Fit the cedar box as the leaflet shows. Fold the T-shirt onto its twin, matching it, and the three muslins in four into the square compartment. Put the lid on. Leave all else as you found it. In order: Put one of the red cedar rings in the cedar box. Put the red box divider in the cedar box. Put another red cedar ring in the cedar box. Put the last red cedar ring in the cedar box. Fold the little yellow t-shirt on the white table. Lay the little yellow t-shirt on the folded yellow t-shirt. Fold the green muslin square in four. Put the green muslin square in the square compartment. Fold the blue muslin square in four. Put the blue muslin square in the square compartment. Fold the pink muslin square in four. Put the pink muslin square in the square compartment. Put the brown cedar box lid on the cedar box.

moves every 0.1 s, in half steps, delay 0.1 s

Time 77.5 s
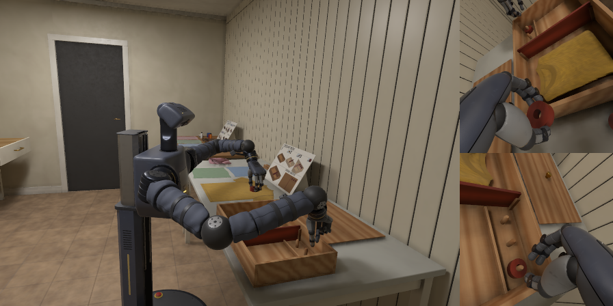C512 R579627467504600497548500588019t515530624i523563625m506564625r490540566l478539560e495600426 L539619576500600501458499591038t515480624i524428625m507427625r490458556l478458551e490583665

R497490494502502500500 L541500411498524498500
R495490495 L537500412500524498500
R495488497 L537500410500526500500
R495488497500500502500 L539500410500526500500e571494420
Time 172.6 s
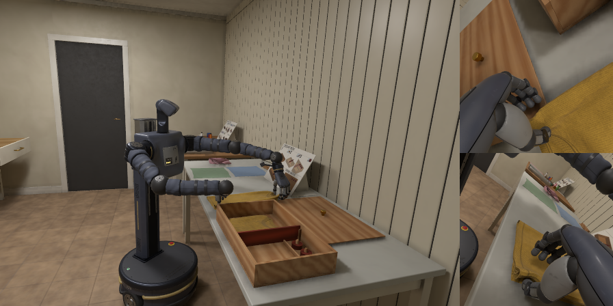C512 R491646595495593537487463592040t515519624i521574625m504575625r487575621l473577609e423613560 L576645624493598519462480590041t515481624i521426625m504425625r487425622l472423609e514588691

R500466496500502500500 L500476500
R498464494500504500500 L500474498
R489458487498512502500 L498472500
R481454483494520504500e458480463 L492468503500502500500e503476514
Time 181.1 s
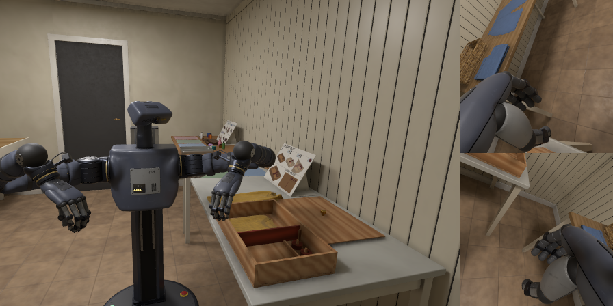C512 R395600432500600500598500481040t515519624i521574625m504575625r487575621l473577609e307584460 L501600463501600500552500586041t515481624i521426625m504425625r487425622l472423609e544572557

B500500563
B500500567
B500500571
L501500502 B500500574
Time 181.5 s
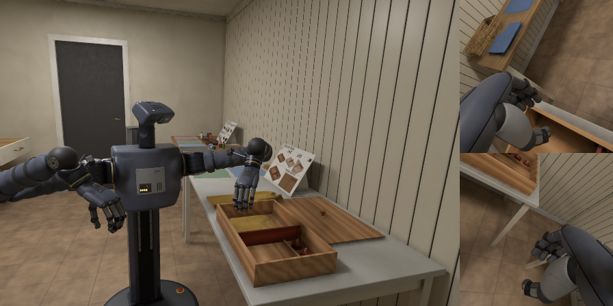C512 R418600432500600500600500498040t515519624i521574625m504575625r487575621l473577609e324584447 L517600481500600500536500593041t515481624i521426625m504425625r487425622l472423609e543572578

B500500577
B500500579
B500500581
B500500582
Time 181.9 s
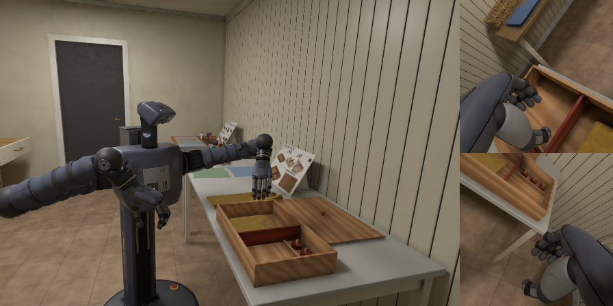C512 R452600441500600500597500525040t515519624i521574625m504575625r487575621l473577609e361584428 L534600514500600500510500599041t515481624i521426625m504425625r487425622l472423609e532572618

B500500583
B500500583
B500500583
B500500582
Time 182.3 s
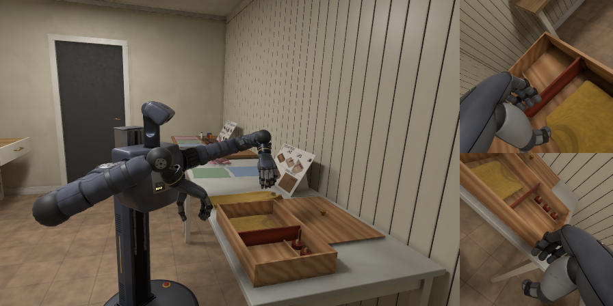C512 R478600454500600500589500546040t515519624i521574625m504575625r487575621l473577609e388584422 L541600544500600500488500599041t515481624i521426625m504425625r487425622l472423609e518572642

B500500580
B500500578
B500500575
B500500572
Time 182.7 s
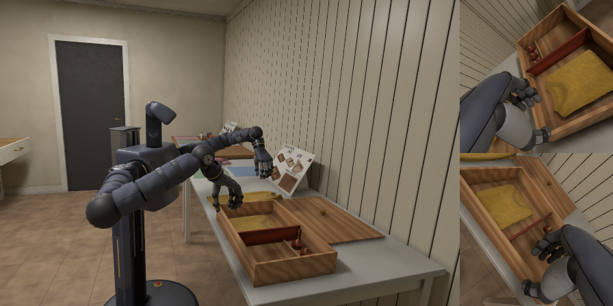C512 R504600479500600500573500568040t515519624i521574625m504575625r487575621l473577609e431584424 L541600583500600500461500592041t515481624i521426625m504425625r487425622l472423609e489572673

B500500568
B500500564
B500500559
B500500554
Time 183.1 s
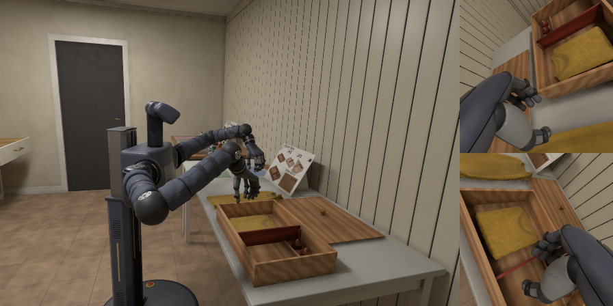C512 R518600499500600500559500581040t515519624i521574625m504575625r487575621l473577609e452584429 L535600607500600500445500583041t515481624i521426625m504425625r487425622l472423609e470572684

B500500549
B500500544
R498500499 L500500497 B500500538
B500500532
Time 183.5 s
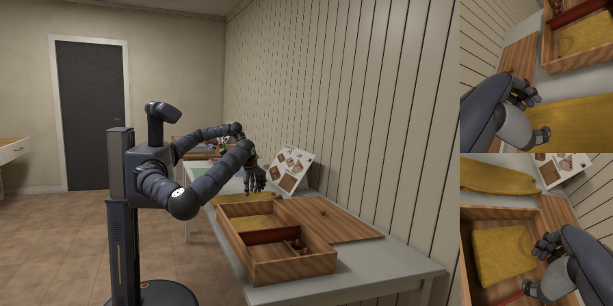C512 R526600517500600500546500589040t515519624i521574625m504575625r487575621l473577609e472584438 L526600627500600500432500574041t515481624i521426625m504425625r487425622l472423609e451572693

R500500497 B500500525
L501498499 B500500518
B500500512
R500500497 L501500499
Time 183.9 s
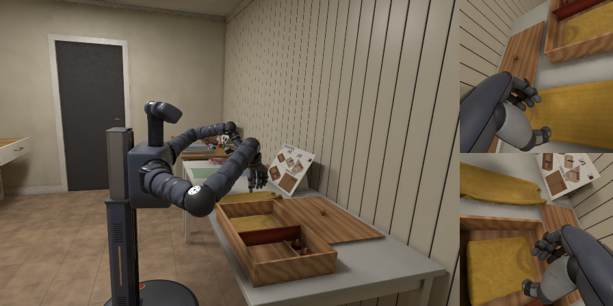C512 R529600527501600500539500592040t515519624i521574625m504575625r487575621l473577609e481584444 L520600637500600500427500568041t515481624i521426625m504425625r487425622l472423609e440572696

hold
hold
hold
hold
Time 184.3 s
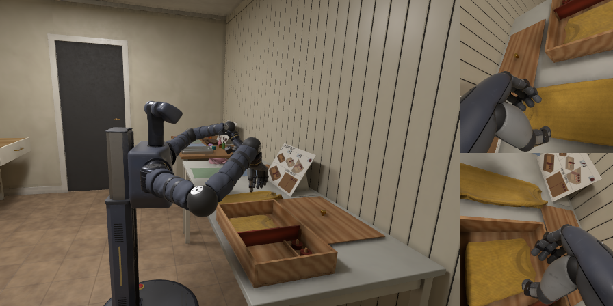C512 R530600528501600500538500593040t515519624i521574625m504575625r487575621l473577609e482584445 L520600637500600500426500567041t515481624i521426625m504425625r487425622l472423609e439572697

hold
R500494500 L500494500
R500484500e500484500 L500484500e500484500
R500470500e499468499 L500470500e500468500
R499460499e500460500 L499460499e500460500
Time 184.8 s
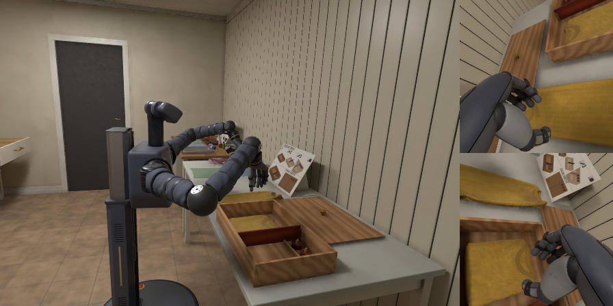C512 R530597528500600500538500593040t515519624i521574625m504575625r487575621l473577609e482581445 L520597637500600500426500567041t515481624i521426625m504425625r487425622l472423609e439568697

R499452499e501458501 L497452500e501458499
R500452500e503458503 L500452500e501458499
R500458500e501460501 L500458500e501460499
R499464501e500464500 L500464500e500464500
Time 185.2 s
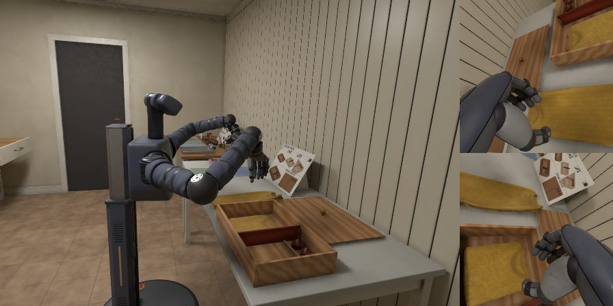C512 R530588527501600500538500593040t515519624i521574625m504575625r487575621l473577609e483574445 L520588637500600500426500567041t515481624i521426625m504425625r487425622l472423609e439561696

R499466501e500466500 L500466500e500466500
R500466500e500466500 L500466500e500466500
R500466500e500466500 L500466500e500466500
R500468500e500466500 L500466500e500466500
